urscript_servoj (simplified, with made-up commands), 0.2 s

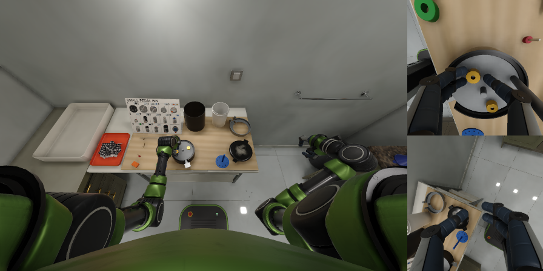R joints 55 4 130 50 -100 118, 404 -498 1216, 32 -15 -94, -87 -45 -22, 24, tips 0 -21 145, 12 20 146, -12 20 146. L joints -2 2 87 8 -53 167, 528 194 928, -5 1 -100, 98 -22 -5, 28, tips 0 23 145, 12 -22 146, -12 -22 146. Torso joints 830. Base. Head 0 58. Camera 102 -1 1822, 53 0 -85, 0 -100 0
right: servoj([0.9673, 0.0637, 2.2731, 0.8775, -1.7474, 2.0602])
right: rq_move(207)
right: set_thumb([0.000, -0.021, 0.145])
right: set_index([0.012, 0.020, 0.146])
right: set_middle([-0.012, 0.020, 0.146])
left: servoj([-0.0321, 0.0273, 1.5268, 0.1428, -0.9208, 2.9080])
left: rq_move(198)
left: set_thumb([0.000, 0.023, 0.145])
left: set_index([0.012, -0.022, 0.146])
left: set_middle([-0.012, -0.022, 0.146])
set_torso([0.830])
set_base([0.000, 0.000, 0.0000])
set_head([-0.0001, 1.0115])

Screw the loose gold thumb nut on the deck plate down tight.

right: rq_move(205)
left: servoj([-0.0078, 0.0353, 1.5117, 0.2927, -0.9631, 2.6384])
left: rq_move(211)
left: set_thumb([0.000, 0.019, 0.145])
left: set_index([0.012, -0.018, 0.146])
left: set_middle([-0.012, -0.018, 0.146])
set_base([0.000, 0.000, 0.0001])
